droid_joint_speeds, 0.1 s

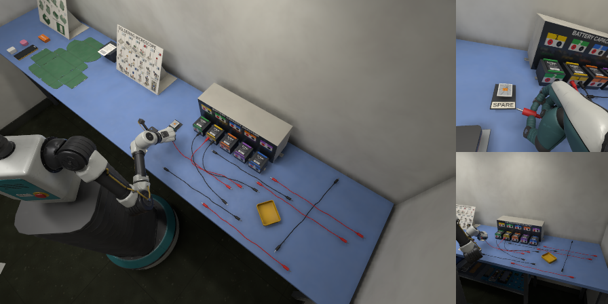R joints -23 22 119 -17 -66 89, 351 -380 54, 37 10 -92, 42 -90 7, 0, tips 18 35 105, 19 57 107, 7 43 66, -10 41 59, -21 40 53. Torso joints 442. Base. Camera -420 -709 1207, 49 0 -87, -5 -100 -3

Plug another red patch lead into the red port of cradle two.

[0.33, -0.02, -0.26, -0.41, -0.69, 0.80, 1.00, -0.001, 0.010, -0.009, 0.002, -0.023, -0.010, 0.000, 0.010, 0.001, 0.000, 0.000, 0.000, 0.000, 0.000, 0.000, 0.000, 0.000, 0.000, 0.00]
